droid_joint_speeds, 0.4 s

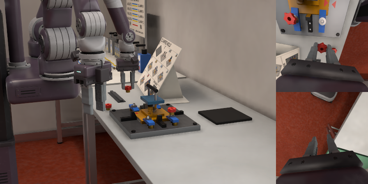R joints 81 8 13 126 0 32 -20, 108 -474 251, 0 -1 -100, 87 49 0, 34. L joints 5 24 37 96 0 22 78, 415 216 123, 0 0 -100, -99 13 0, 31. Torso joints 821. Base. Camera -137 -1584 592, 31 92 -26, 95 -32 -1

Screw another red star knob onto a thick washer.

[0.00, 0.00, 0.00, 0.00, 0.00, 0.00, 0.00, 0.64, -0.30, -0.05, -0.06, 0.03, -0.01, 0.09, 2.15, 0.99, 0.000, 0.000, 0.000, 0.000]
